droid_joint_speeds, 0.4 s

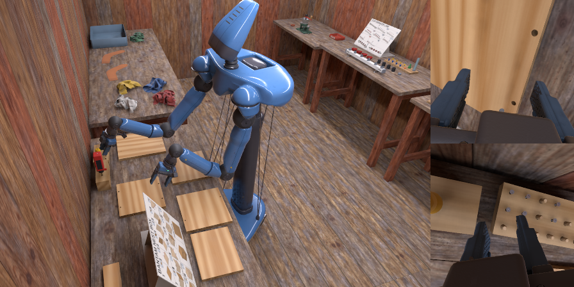R joints 6 36 84 -9 -94 -20, 704 -317 116, 41 -20 -89, 13 -95 28, 34. L joints -23 7 123 -5 -102 -81, 505 61 81, 46 -10 -88, -86 18 -47, 75. Torso joints 556. Base. Camera 887 1315 1300, -41 -69 -60, -87 50 2

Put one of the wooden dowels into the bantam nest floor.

[0.18, 0.43, -0.73, 0.33, -0.09, 0.76, 0.79, 0.00, 0.00, 0.00, 0.00, 0.00, 0.00, 0.20, 0.000, 0.000, 0.000, 0.000]
